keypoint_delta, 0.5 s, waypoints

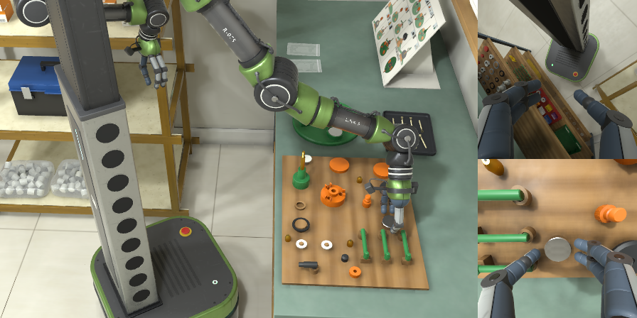R 395 1234 1057, 0 100 0, -3 0 100, 52, tips 0 -35 145, 12 34 146, -12 34 147. L -279 1156 1565, 9 92 -39, -63 36 69, 50, tips 0 34 145, 12 -33 146, -12 -33 146. Base. Camera 2118, -1 69 72, 100 1 0

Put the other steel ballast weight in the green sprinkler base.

R500508500499500505500501496t500502500i500498500m500498500 L498500500499501504505498498t500500500i500499500m500499500 B499500500
